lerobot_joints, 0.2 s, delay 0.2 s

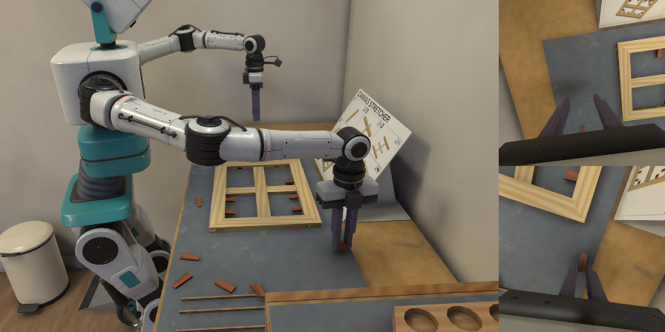R joints 79 51 -84 48 -94 84 -89, 554 -506 40, 0 -1 -100, 100 -7 0, 19. L joints 100 29 -98 78 99 -88 35, 540 160 153, 0 0 -100, -23 -97 0, 58. Torso joints 365. Base. Camera 162 -1144 613, 23 86 -45, 96 -27 -3
{"right_j1.pos": 79.2, "right_j2.pos": 50.7, "right_j3.pos": -83.7, "right_j4.pos": 47.7, "right_j5.pos": -94.0, "right_j6.pos": 84.0, "right_j7.pos": -88.9, "right_grip.pos": 15, "left_j1.pos": 100.1, "left_j2.pos": 28.8, "left_j3.pos": -98.2, "left_j4.pos": 78.5, "left_j5.pos": 99.3, "left_j6.pos": -88.5, "left_j7.pos": 35.4, "left_grip.pos": 45, "t1.pos": 365.1, "forward.pos": 0.0, "left.pos": 0.0, "turn_left.pos": 0.0}

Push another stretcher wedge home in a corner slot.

{"right_j1.pos": 81.6, "right_j2.pos": 51.9, "right_j3.pos": -83.3, "right_j4.pos": 58.8, "right_j5.pos": -94.8, "right_j6.pos": 87.5, "right_j7.pos": -68.0, "right_grip.pos": 12, "left_j1.pos": 100.1, "left_j2.pos": 28.8, "left_j3.pos": -98.2, "left_j4.pos": 78.4, "left_j5.pos": 99.3, "left_j6.pos": -88.5, "left_j7.pos": 35.4, "left_grip.pos": 45, "t1.pos": 365.1, "forward.pos": -0.3, "left.pos": 0.0, "turn_left.pos": 0.0}
